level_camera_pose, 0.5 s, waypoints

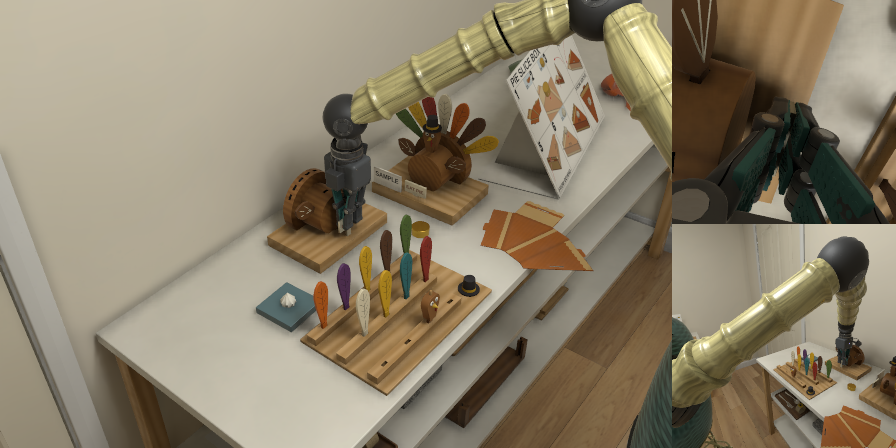R -11 896 1219, 0 100 -1, 75 0 -66, 4. Base. Camera 966, -3 60 80, 100 4 0
R497724555500600499575500434004 B500500500

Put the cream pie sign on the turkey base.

R497727555500600499575499434000
